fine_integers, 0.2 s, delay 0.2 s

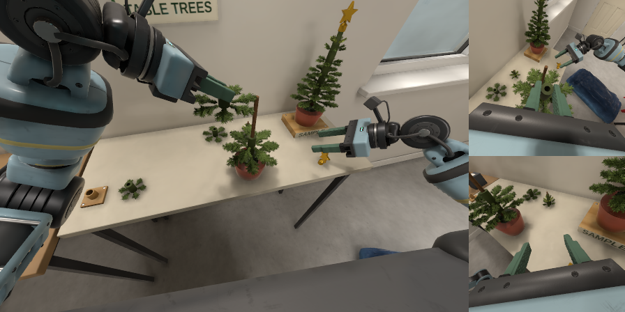R 524 -321 913, 53 63 -57, 77 -64 0, 66. L 487 -29 1118, 30 -74 -59, -92 -38 1, 22. Base. Head -8 50. Camera 202 -11 1272, 64 -9 -77, -14 -99 0
52417,-32110,91345,-22556,-10531,-11749,6607,48673,-2943,111836,20198,-13485,10135,2207,0,0,0,-1381,8719

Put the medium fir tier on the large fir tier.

52418,-32093,91339,-22551,-10532,-11749,6607,48804,-3555,112312,20000,-13646,10091,1754,5,1,-1,-1381,8719
